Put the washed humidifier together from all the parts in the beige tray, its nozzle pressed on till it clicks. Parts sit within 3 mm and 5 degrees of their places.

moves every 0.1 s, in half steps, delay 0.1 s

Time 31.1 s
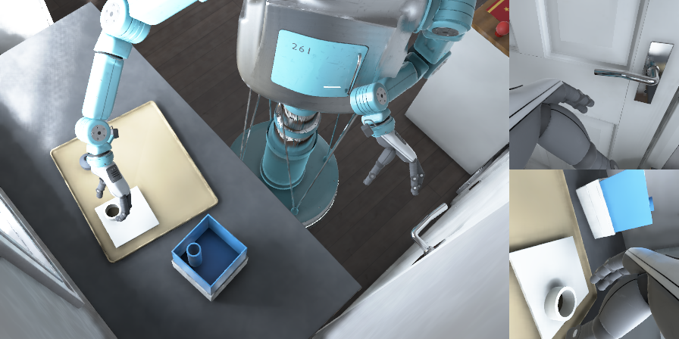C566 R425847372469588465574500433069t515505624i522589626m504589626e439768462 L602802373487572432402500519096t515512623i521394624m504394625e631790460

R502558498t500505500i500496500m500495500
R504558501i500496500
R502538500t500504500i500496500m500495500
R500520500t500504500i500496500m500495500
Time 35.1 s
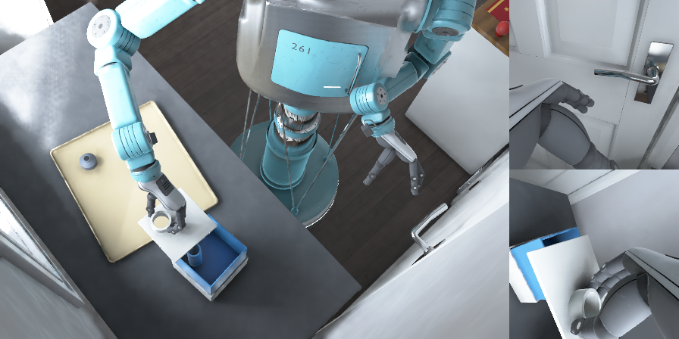C566 R470801345480591463587499451040t515515624i522569625m504570625e438761438 L602802373487572432402500519096t515512623i521394624m504394625e631790460

R580508453502490498500
R553532469500492498500
R526542486t504535491
R507530497
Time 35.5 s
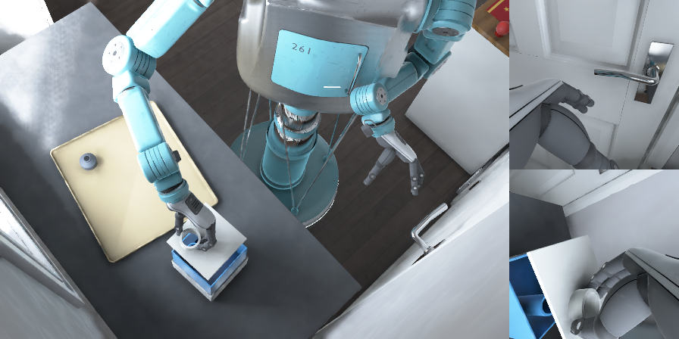C566 R484805337484592464590499457040t515515624i522569625m504570625e446765429 L602802372487572432402500519096t515512623i521394624m504394625e631790460

R502512500
hold
hold
R496520501501498506500
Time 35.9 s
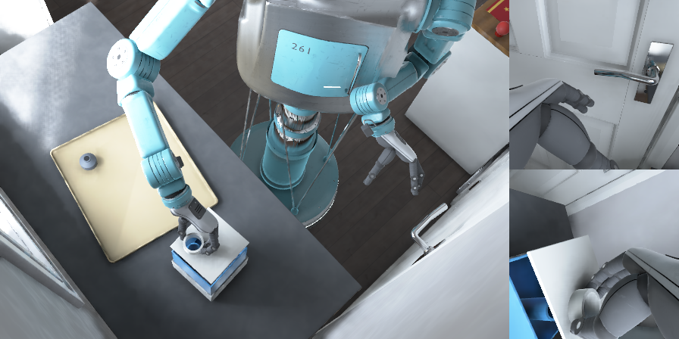C566 R485807336484592463590499457040t515515624i522569625m504570625e447766429 L602802372487572432402500519096t515512623i521394624m504394625e631790460

R494538501500498514500
R498538502
R500528502
R500520502
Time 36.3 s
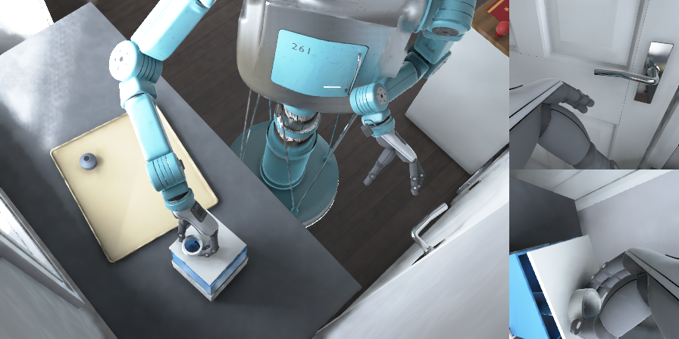C566 R484814337479590463591504458040t515515624i522569625m504570625e448767429 L602802372487572432402500519096t515512623i521394624m504394625e631790460

R500514500
R504510499
R508506501
R506504501500500498500
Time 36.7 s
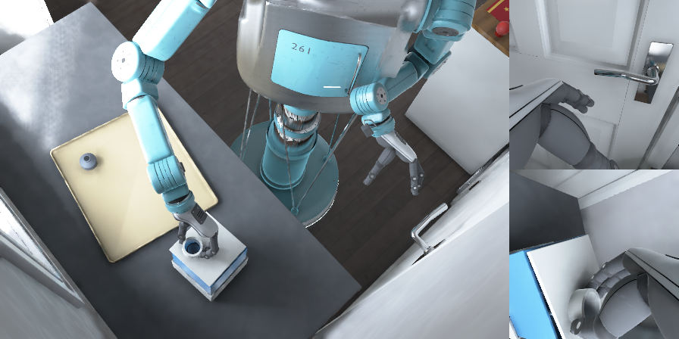C566 R484817337479590463591504458040t515515624i522569625m504570625e449768429 L602802372487572432402500519096t515512623i521394624m504394625e631790460

R502506500501500496500
R500508500501500494500
R498508500499500492500
R496508499499500492500
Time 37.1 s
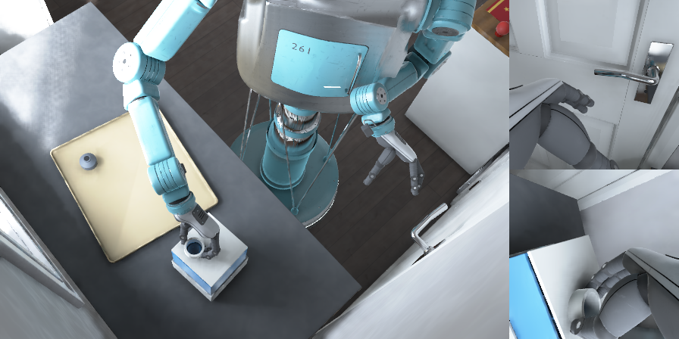C566 R485819337481591463591502458040t515515624i522569625m504570625e450769430 L602802372487572432402500519096t515512623i521394624m504394625e631790460

R494508499501500492500
hold
R498502500
hold
